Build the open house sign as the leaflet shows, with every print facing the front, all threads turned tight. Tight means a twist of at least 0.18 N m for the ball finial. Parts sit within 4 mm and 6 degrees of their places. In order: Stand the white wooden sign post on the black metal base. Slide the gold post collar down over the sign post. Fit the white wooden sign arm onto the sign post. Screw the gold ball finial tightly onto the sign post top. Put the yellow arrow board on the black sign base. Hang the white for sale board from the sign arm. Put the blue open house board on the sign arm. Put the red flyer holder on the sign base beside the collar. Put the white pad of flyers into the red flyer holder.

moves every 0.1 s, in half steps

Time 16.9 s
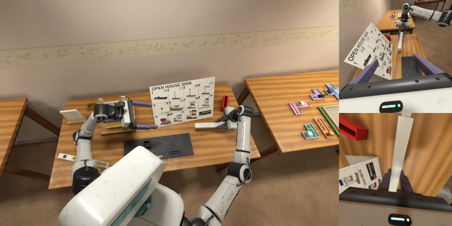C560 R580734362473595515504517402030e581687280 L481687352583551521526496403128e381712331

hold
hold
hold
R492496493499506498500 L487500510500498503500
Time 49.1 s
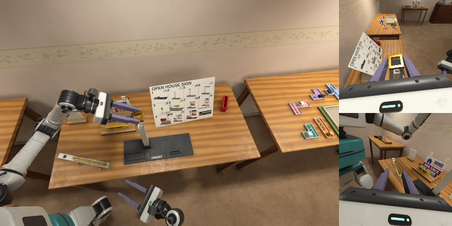C560 R449700266414531541543500590046e499680163 L468656333586551504513485402053e358674328

L509536488
L502530496
L500516500
hold
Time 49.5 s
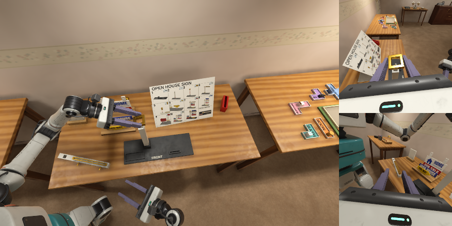C560 R449700266414531541543500590046e499680163 L468661332586550504513484402053e356678327

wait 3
L498502501
L498508501
L498510501498502501500
L498510501
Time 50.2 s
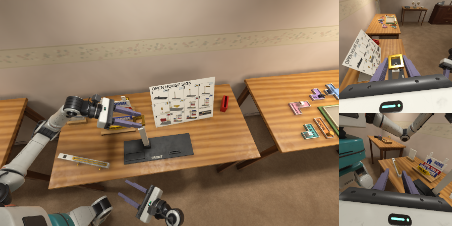C560 R449700266414531541543500590046e499680163 L468662333586551503513484402053e355679327

L498510501
L498512501
L498512501
L498512501
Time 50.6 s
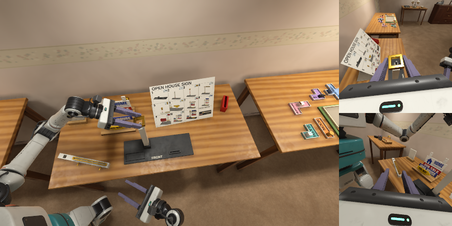C560 R449700266414531541543500590046e499680163 L468665333586551503513484402053e354680327

L498510501
L498510501
L500510500
L500512500
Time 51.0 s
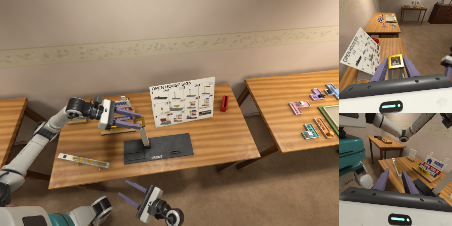C560 R449700266414531541543500590046e499680163 L468667333586551503513484402053e352681326

L498512501
L498512501
L500510500
L500510500
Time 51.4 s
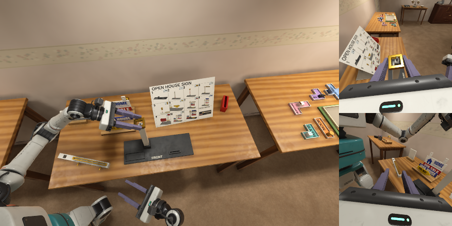C560 R449700266414531541543500590046e499680163 L468670333586551503513484402053e351682326

L500512500
L500512500
L500510500
L500508500
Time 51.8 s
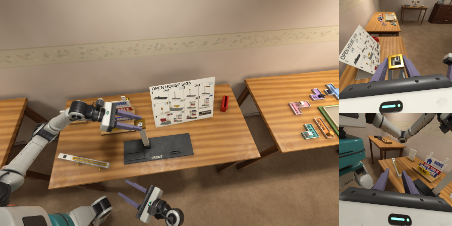C560 R449700266414531541543500590046e499680163 L468672333586551503513484402053e350684325

L502506499
L505504496
L506502495
L506500495
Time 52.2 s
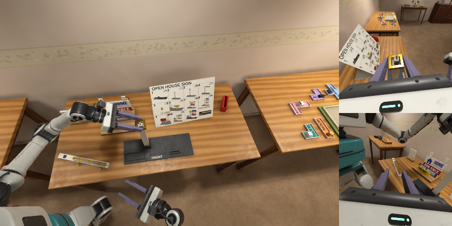C560 R449700266414531541543500590046e499680163 L468673333586551503513484402053e351684325

L505500496502500503500
L503502498506500508500
L502504499510500513500
L502504499511500514500
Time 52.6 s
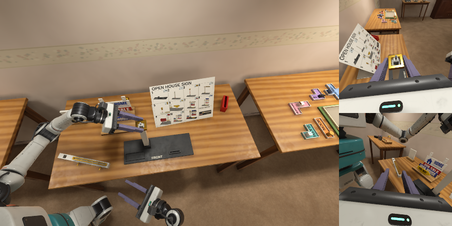C560 R449700266414531541543500590046e499680163 L469674332583555505513489402053e353682326

L500506497512500516500
L500508500512500516500
L498510501511500514500
L497510502
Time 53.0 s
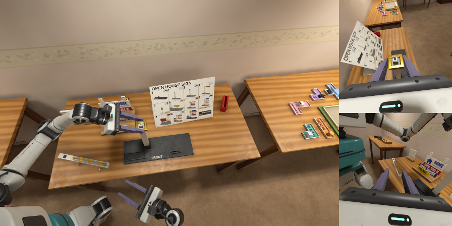C560 R449700266414531541543500590046e499680163 L469675332576564510514499401053e358678327

L497508502
L498506501
hold
hold
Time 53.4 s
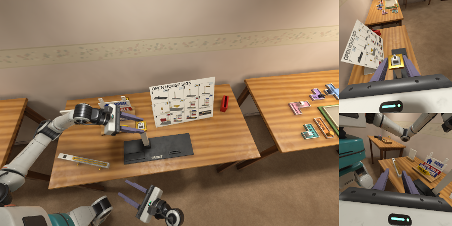C560 R449700266414531541543500590046e499680163 L469676332576564511514500401053e358678327

L499508498
L499518498
L500528500
L500536500
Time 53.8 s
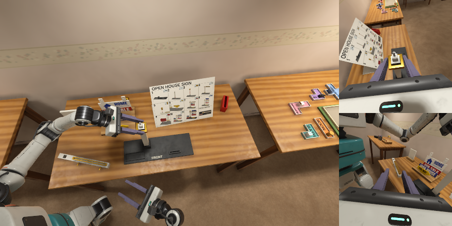C560 R449700266414531541543500590046e499680163 L469681332576564510514499401053e356680327

L500548500
L500556500
L500560500e483532488
L500562500
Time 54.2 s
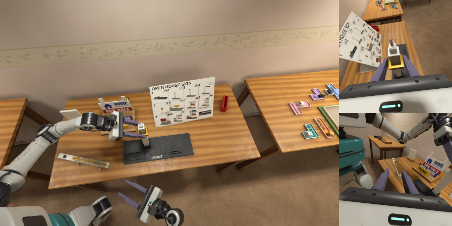C560 R449700266414531541543500590046e499680163 L469695332576564510514499401053e351687324

L500564500
L500564500
L500564500
L500564500
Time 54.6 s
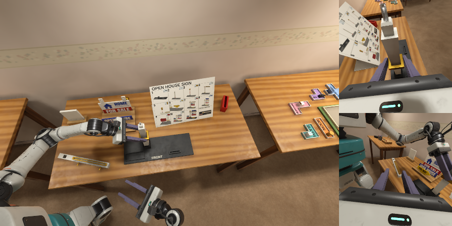C560 R449700266414531541543500590046e499680163 L469707332576564510514500401053e348691322

L500562500
L500562500
L499564498
L499562498
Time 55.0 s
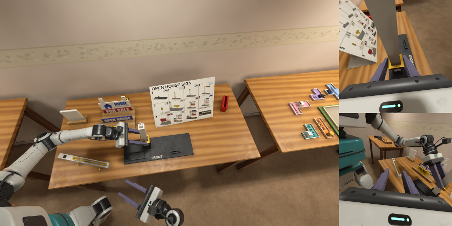C560 R449700266414531541543500590046e499680163 L469721332576564510514499401053e345696319

L500558500
L500552500
L500544500
L500534500
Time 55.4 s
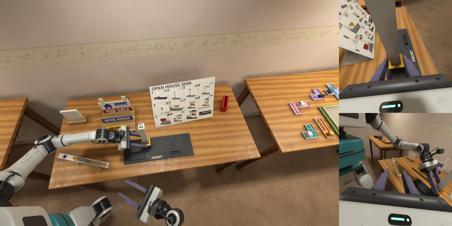C560 R449700266414531541543500590046e499680163 L469732332576564510514500401053e344700316

L500524500
L500514500
hold
hold
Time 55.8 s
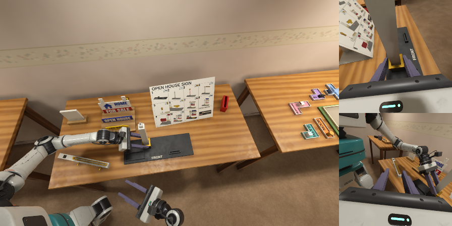C560 R449700266414531541543500590046e499680163 L469735332576564511514500401053e343701315

L500500500
hold
L500500500500500500517
hold
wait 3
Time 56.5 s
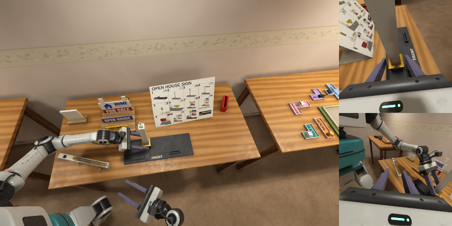C560 R449700266414531541543500590046e499680163 L469735332576564511514500401070e344701315

hold
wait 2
L488490497
L474478495
L457466493
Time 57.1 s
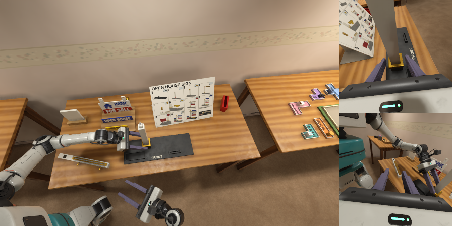C560 R449700266414531541543500590046e499680163 L466732332576564511514500401070e341700316

L443458491500500503484
L418456485499502508500
L397464478498508514500
L384474471497510520500
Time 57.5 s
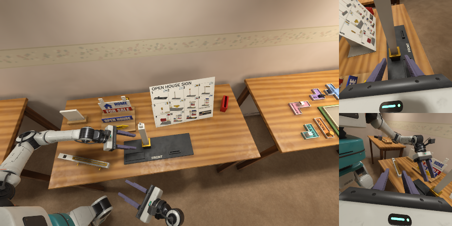C560 R449700266414531541543500590046e499680163 L449724328573568509512500401055e326689318

L380482469496512524500
L382488472496512521500
L389492474496512518500
L392496475498512517500e442316471
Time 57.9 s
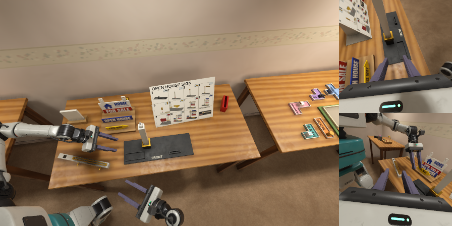C560 R449700266414531541543500590046e499680163 L424721322562578502504499400054e307660317

L392498478498510514500e458326452
L385498482499508511500e462352431
L378502483499508511500e460386419
L375504483499510511500e454428411
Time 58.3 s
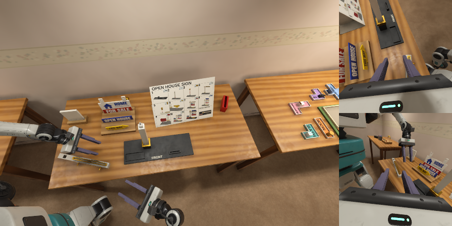C560 R449700266414531541543500590046e499680163 L399720317555584498498499400054e298627304

L374506481500512510500e448458406
L374512478501512507500e447480405
L377518479499514506500e450496410
L390526479501516504500e460508422
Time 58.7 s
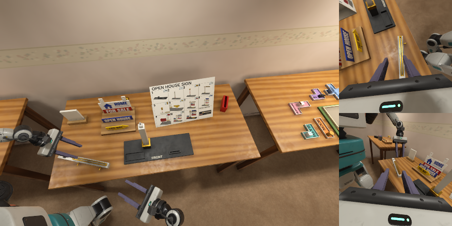C560 R449700266414531541543500590046e499680163 L372723313550586494490499401054e287621282

L411536483502514503500
L436544489501512502500
L465552494
L485552497
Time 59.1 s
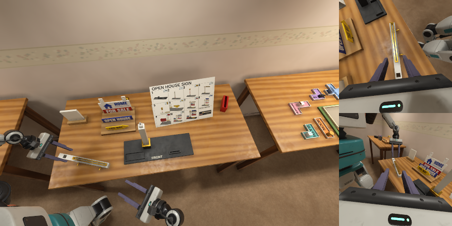C560 R449700266414531541543500590046e500680163 L358731310550586491482500402054e283625276

L494540499
L498526501
L500512500
hold
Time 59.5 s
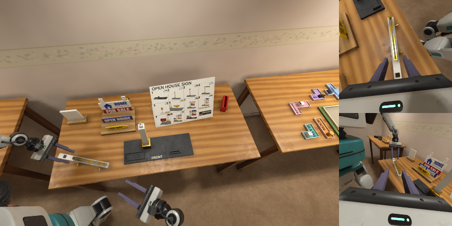C560 R449700266414531541543500590046e500680163 L357738310549587491482500402054e283627280

hold
hold
L498508501
L500520503500502500500
